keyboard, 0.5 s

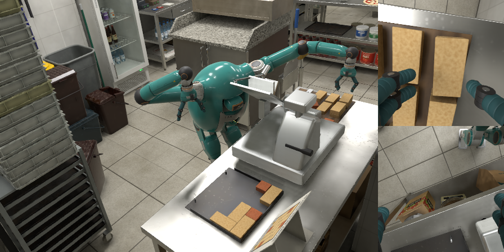R -97 929 1495, 0 100 0, 88 0 48, 126, tips 0 -75 146, 12 74 147, -12 74 147. L 861 1072 1839, -1 100 -1, 80 1 -59, 62, tips 0 40 145, 12 -39 147, -12 -39 147. Base. Camera 1190, -6 56 83, 99 12 0

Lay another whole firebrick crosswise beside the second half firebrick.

L> d15 f3 s3 e1
